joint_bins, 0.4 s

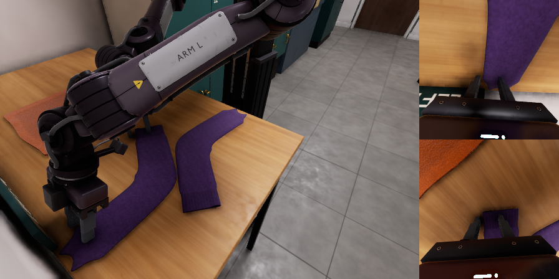R joints 5 -7 -38 72 34 -85 120, 384 -5 814, -7 -6 -100, -90 42 4, 40. L joints 36 13 -45 46 -26 -51 -111, 616 166 816, 33 10 -94, -16 99 5, 39. Torso joints 890. Base. Camera 584 472 1227, -53 -51 -68, -71 71 2

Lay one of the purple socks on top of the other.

124 131 121 135 132 126 129 0 125 135 131 137 122 127 130 5 128 128 128 128
